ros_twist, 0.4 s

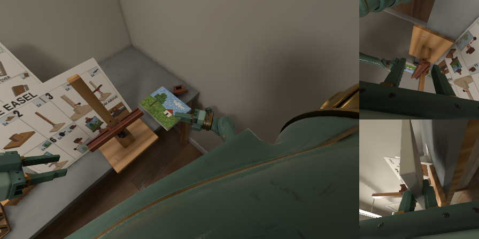R 400 -193 865, 71 71 -1, -1 -1 -100, 17. L 355 225 1002, 6 -63 -77, 94 29 -16, 53. Base. Head -30 60. Camera 105 -33 1418, 43 -25 -87, -50 -87 0

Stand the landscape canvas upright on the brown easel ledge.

right_twist: {linear: {x: -0.174, y: -0.105, z: 0.100}, angular: {x: -0.02, y: -0.02, z: 0.09}}
right_gripper: {position: 0.000}
left_twist: {linear: {x: -0.017, y: 0.025, z: 0.005}, angular: {x: 0.00, y: 0.00, z: 0.00}}
left_gripper: {position: 0.053}
cmd_vel: {linear: {x: 0.000, y: 0.000}, angular: {z: 0.000}}
head: {pan: 0.00, tilt: 0.00}
